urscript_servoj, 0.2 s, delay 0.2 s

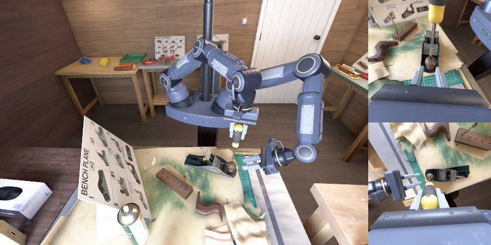R joints -66 73 -43 44 26 86 40, 436 241 230, 0 1 -100, -2 -100 -1, 32. L joints 50 47 20 87 16 69 48, 438 297 80, 0 -82 -57, -100 0 0, 30. Torso joints 587. Base. Camera 971 238 670, -75 -30 -59, -34 94 -5
servoj([-1.1496, 1.2661, -0.7449, 0.7720, 0.4617, 1.5008, 0.6986]) # right
rq_move(181) # right
servoj([0.8707, 0.8122, 0.3425, 1.5191, 0.2709, 1.2085, 0.8355]) # left
rq_move(185) # left
set_torso([0.587])
set_base([0.000, 0.000, 0.0000])

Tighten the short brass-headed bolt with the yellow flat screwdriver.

servoj([-1.1796, 1.2994, -0.8573, 0.7737, 0.5734, 1.5223, 1.5690]) # right
rq_move(254) # right
set_base([0.000, 0.000, 0.0004])
